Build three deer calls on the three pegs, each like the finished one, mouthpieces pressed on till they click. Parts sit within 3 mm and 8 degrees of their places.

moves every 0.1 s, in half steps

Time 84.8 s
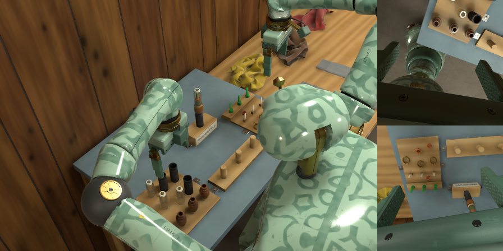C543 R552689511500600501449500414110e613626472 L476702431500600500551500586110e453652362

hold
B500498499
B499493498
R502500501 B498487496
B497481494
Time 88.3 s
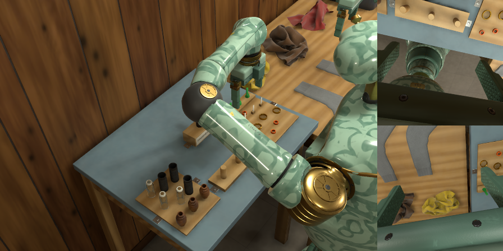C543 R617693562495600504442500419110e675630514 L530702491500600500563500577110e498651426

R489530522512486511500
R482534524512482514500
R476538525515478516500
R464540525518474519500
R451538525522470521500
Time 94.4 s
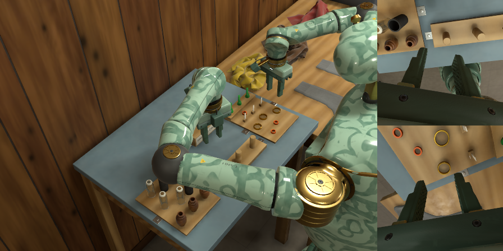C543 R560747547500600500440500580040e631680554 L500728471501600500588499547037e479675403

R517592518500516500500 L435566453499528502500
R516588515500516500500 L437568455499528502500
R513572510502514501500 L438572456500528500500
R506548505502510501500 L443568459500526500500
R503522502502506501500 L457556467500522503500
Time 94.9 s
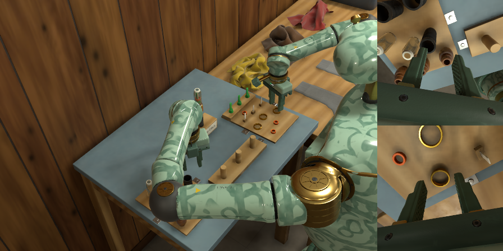C543 R563766550500600500451500587040e632690554 L484746460501600500597499524037e477691389

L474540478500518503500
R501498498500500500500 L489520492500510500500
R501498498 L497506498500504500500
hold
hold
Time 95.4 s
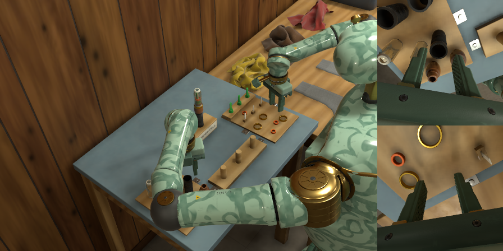C543 R563766550500600500451500587040e632690554 L481750458500600500598500517037e477695386

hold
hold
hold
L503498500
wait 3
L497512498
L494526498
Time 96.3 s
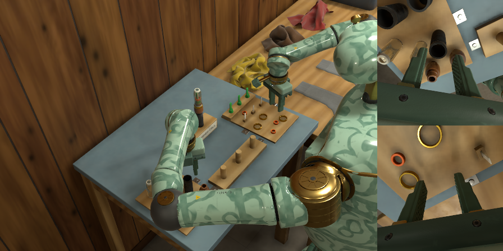C543 R563766550500600500451500587040e632690554 L481751458500600500598500517037e477695386

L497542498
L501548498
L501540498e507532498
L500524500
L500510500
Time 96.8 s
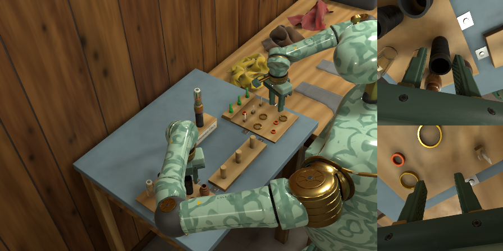C543 R563766550500600500451500587040e632690554 L480761458500600500598500518037e478702386

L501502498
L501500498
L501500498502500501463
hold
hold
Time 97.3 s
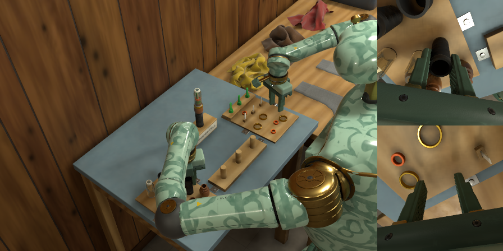C543 R563766550500600500451500587040e632690554 L480762458500600500598500518027e479702385

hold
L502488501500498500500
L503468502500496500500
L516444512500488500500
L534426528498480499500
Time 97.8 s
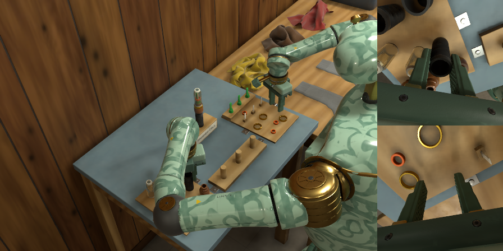C543 R563766550500600500451500587040e632690554 L482756459500600501598500522027e478699386

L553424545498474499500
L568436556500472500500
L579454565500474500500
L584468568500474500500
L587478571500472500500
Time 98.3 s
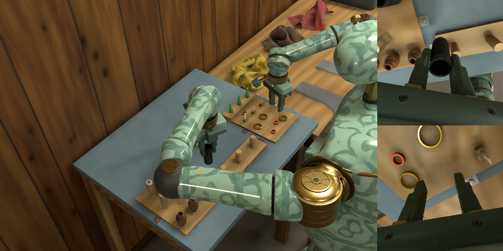C543 R563766550500600500451500587040e631690554 L500741474499600500590501544027e479686405

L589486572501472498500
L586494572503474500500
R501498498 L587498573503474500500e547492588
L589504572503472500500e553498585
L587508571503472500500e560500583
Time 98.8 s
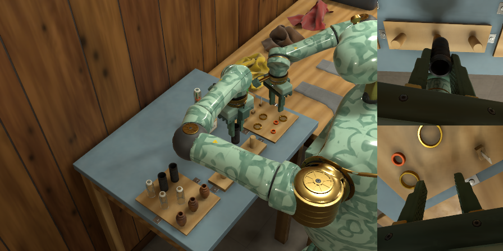C543 R563766550500600500451500587040e632690554 L523740493500600500575500566027e491682428

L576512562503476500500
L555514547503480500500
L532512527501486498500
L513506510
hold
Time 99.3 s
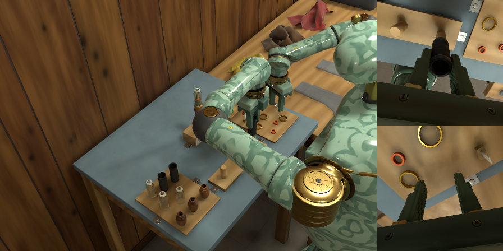C543 R563766550500600500451500587040e632690554 L536743503500600500564500577027e501682440

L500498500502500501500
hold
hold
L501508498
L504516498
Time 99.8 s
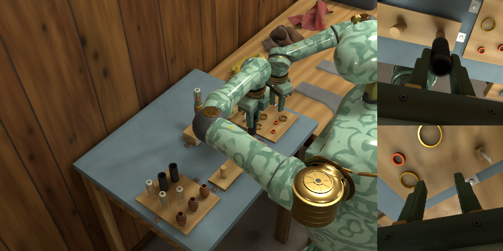C543 R563766550500600500451500587040e632690554 L536743503500600500564500577027e501683440

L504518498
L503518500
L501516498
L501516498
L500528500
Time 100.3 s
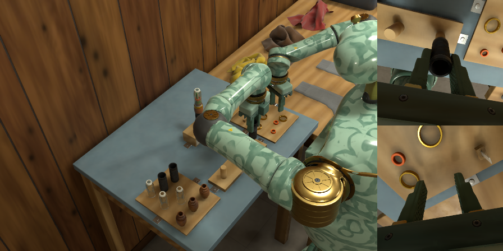C543 R563766550500600500451500587040e632690554 L537748503500600500564500577027e502686440

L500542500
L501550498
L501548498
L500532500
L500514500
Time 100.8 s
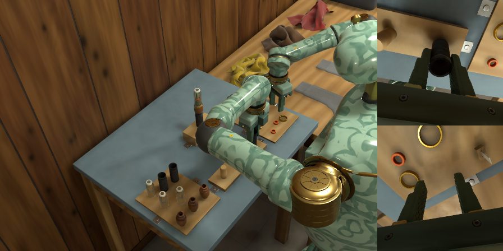C543 R563766550500600500451500587040e632690554 L537759503500600500564500577027e503693440

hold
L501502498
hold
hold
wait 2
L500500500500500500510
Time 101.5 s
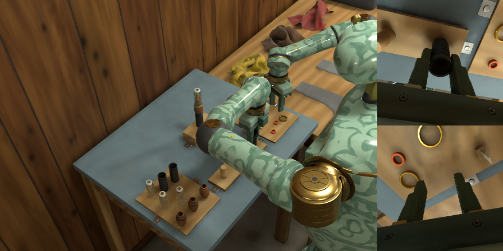C543 R563766550500600500451500587040e632690554 L537760503500600500564500577027e503694440

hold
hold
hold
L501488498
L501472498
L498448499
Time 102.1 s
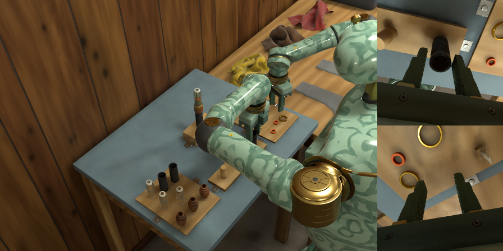C543 R563766550500600500451500587040e632690554 L537756503500600500564500577037e503692440

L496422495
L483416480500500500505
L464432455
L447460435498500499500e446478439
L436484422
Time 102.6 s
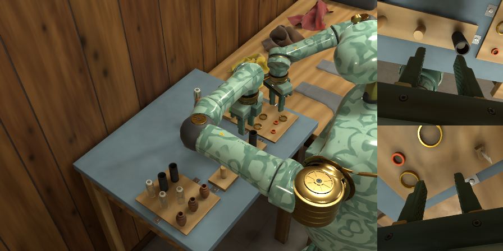C543 R563766550500600500451500587040e632690554 L528740493500600501564499577042e494681432

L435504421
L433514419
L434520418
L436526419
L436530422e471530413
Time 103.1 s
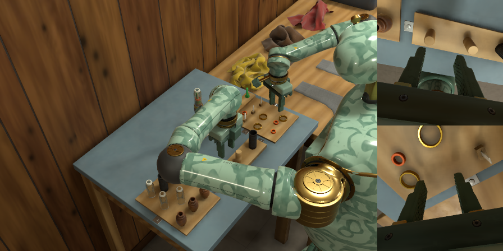C543 R563766550500600500451500587040e632690554 L511745473500600501564499577042e481683409

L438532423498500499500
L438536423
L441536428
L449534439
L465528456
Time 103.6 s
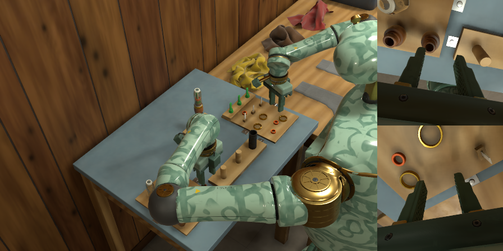C543 R563766549500600500451500587040e632690554 L495754455500600501564499577042e476690386

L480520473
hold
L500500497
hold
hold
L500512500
